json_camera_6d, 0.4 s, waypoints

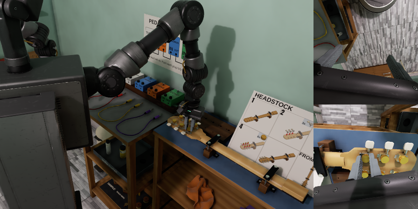R 153 108 1225, -3 85 53, -88 -28 39, 18. L -498 -75 1254, -3 85 53, -94 15 -30, 110. Base. Camera 829, 3 -85 -53
{"right": {"position": [0.153, 0.108, 1.225], "rotation": [-0.480, 0.451, -0.753, -0.877, -0.277, 0.393], "gripper": 0.018}, "left": {"position": [-0.498, -0.075, 1.254], "rotation": [0.330, 0.509, -0.795, -0.943, 0.149, -0.297], "gripper": 0.110}, "base": [0.000, 0.000, 0.000]}

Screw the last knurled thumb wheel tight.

{"right": {"position": [0.153, 0.109, 1.226], "rotation": [-0.422, 0.467, -0.777, -0.906, -0.248, 0.343], "gripper": 0.033}, "left": {"position": [-0.497, -0.075, 1.254], "rotation": [0.330, 0.509, -0.795, -0.943, 0.149, -0.297], "gripper": 0.110}, "base": [0.000, 0.000, 0.000]}
